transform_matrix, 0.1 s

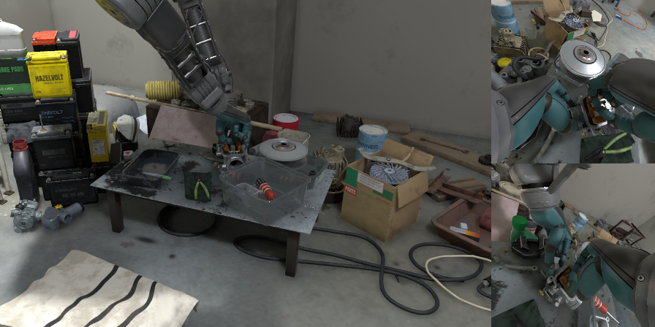R 482 27 93, 1 0 -100, 86 51 1, 0, tips 19 40 106, 19 54 107, 7 45 63, -10 43 56. L 479 65 60, -28 -70 -66, -89 -8 46, 17, tips 15 -24 125, 15 -67 126, 7 -45 63, -10 -43 56. Base. Camera 459 -1126 639, 4 89 -46, 100 -4 2
right matrix: -0.513 0.858 0.012 0.482 0.858 0.513 -0.001 0.027 -0.007 0.010 -1.000 0.093; gripper: 0.000; thumb: 0.019 0.040 0.106; index: 0.019 0.054 0.107; middle: 0.007 0.045 0.063; ring: -0.010 0.043 0.056
left matrix: 0.368 -0.887 -0.280 0.479 -0.714 -0.078 -0.695 0.065 0.595 0.456 -0.662 0.060; gripper: 0.017; thumb: 0.015 -0.024 0.125; index: 0.015 -0.067 0.126; middle: 0.007 -0.045 0.063; ring: -0.010 -0.043 0.056
base: 0.000 0.000 0.000

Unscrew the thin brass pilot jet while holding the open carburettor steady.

right matrix: -0.856 0.517 0.004 0.477 0.517 0.856 -0.001 0.029 -0.004 0.002 -1.000 0.085; thumb: 0.021 0.058 0.094; index: 0.023 0.038 0.096; ring: -0.010 0.042 0.056
left matrix: 0.368 -0.887 -0.279 0.477 -0.715 -0.078 -0.695 0.066 0.595 0.456 -0.662 0.059; gripper: 0.003; thumb: 0.015 -0.033 0.123; index: 0.016 -0.059 0.123
